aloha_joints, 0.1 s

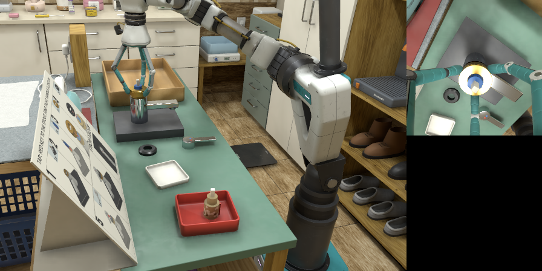R joints 130 47 -88 110 114 -103 -124, 578 -191 137, 1 0 -100, -99 -16 -1, 48, tips 0 -28 198, 26 16 198, -27 17 198. Torso joints 181. Base. Camera 597 908 585, -18 -86 -48, -98 18 5
[2.265, 0.820, -1.541, 1.912, 1.992, -1.800, -2.159, 0.27, 0.000, -0.028, 0.198, 0.026, 0.016, 0.198, -0.027, 0.017, 0.198, 0.181, 0.000, 0.000, 0.000]

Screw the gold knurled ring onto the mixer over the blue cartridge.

[2.318, 0.820, -1.608, 1.911, 2.010, -1.767, -1.575, 0.19, 0.000, -0.009, 0.193, -0.010, -0.001, 0.184, 0.011, 0.002, 0.184, 0.180, 0.000, 0.000, 0.000]
